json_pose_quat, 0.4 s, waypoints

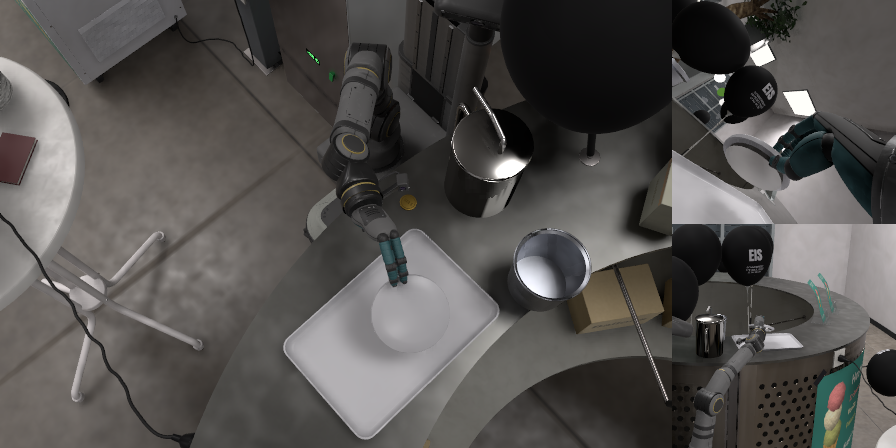R 371 414 1380, 34 82 -45, 18 42 89, 4, tips 13 31 103, 18 47 105, 3 47 105. Camera 578 606 2329, -19 -31 -93, -76 64 -6
{"arm": {"position": [0.371, 0.414, 1.380], "rotation": [0.102, 0.167, 0.836, 0.512], "gripper": 0.004, "thumb": [0.013, 0.031, 0.103], "index": [0.018, 0.047, 0.105], "middle": [0.003, 0.047, 0.105]}}

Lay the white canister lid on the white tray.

{"arm": {"position": [0.373, 0.415, 1.341], "rotation": [0.097, 0.174, 0.861, 0.467], "gripper": 0.000, "thumb": [0.014, 0.044, 0.098], "index": [0.017, 0.039, 0.101], "middle": [0.004, 0.043, 0.103]}}
